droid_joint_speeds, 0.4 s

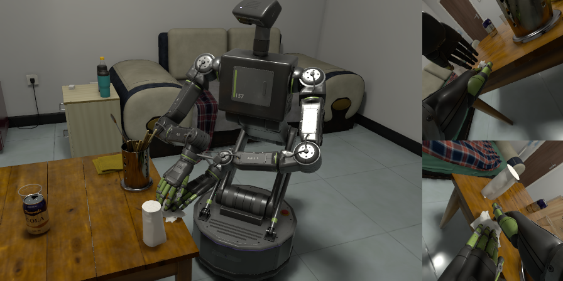R joints 36 20 -50 102 5 -96 60, 505 -117 599, -1 -8 -100, 97 -25 1, 0, tips 55 103 75, 22 111 122, 4 126 123, -13 111 120, -32 97 105. L joints 52 13 -96 94 -1 -56 79, 447 -102 533, 24 -15 -96, -83 48 -28, 25, tips 55 -104 74, 25 -138 103, 4 -150 106, -17 -140 103, -40 -123 85. Torso joints 195. Camera 1427 360 1323, -84 -33 -43, -39 92 5

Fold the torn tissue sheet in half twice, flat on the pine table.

[-0.08, 0.00, -0.04, 0.00, -0.06, 0.05, 0.05, 1.00, 0.000, 0.000, 0.000, 0.000, 0.000, 0.000, 0.000, 0.000, 0.000, 0.000, 0.000, 0.000, 0.000, 0.000, 0.000, 0.00, 0.00, 0.00, 0.00, 0.00, 0.00, 0.00, 0.77, 0.000, 0.000, 0.000, 0.000, 0.000, 0.000, 0.000, 0.000, 0.000, 0.000, 0.000, 0.000, 0.000, 0.000, 0.000, 0.000]
